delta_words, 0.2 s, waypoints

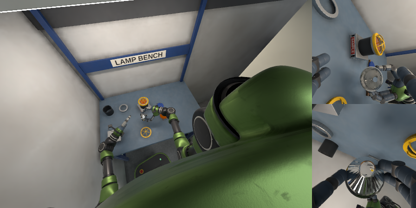R -97 837 397, -83 55 -15, 44 45 -78, 50, tips 0 -34 145, 12 29 146, -12 37 147. L -236 790 327, 30 39 87, 51 -83 20, 101, tips 0 60 146, 12 -59 147, -12 -59 147. Base. Camera 953, 0 85 53, 100 0 0

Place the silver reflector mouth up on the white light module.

R left 59 up 7 near 29 tipnear 22 cw 1 tipleft 8 close 14t500511498i500495499m500488498 L right 0t500500500i500500500m500500500 B500500500
